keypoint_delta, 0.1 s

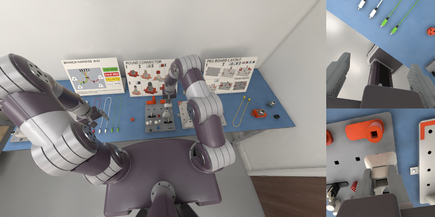R 43 765 491, -1 100 0, 100 1 9, 25. L -375 642 264, 0 100 0, 85 0 53, 94. Base. Camera 868, 0 87 49, 100 0 0

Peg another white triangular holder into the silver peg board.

R562492512524500502476499498 L501500500500499501500499501 B500500500
